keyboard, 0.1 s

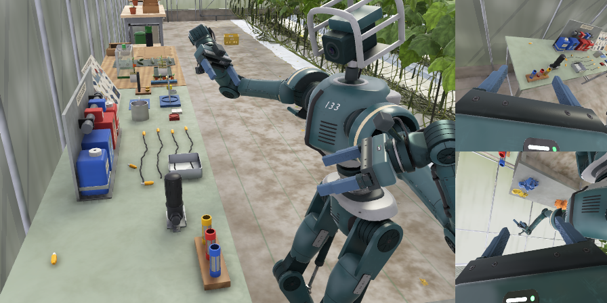R -9 337 1269, 41 49 -77, 72 35 60, 94. L 190 377 710, -84 44 30, 28 -11 95, 92. Base. Camera 792, 0 42 91, 100 0 0

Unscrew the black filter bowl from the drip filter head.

R> a8 f12 s5 i3 e2 x14 L> a9 f16 w9 x29
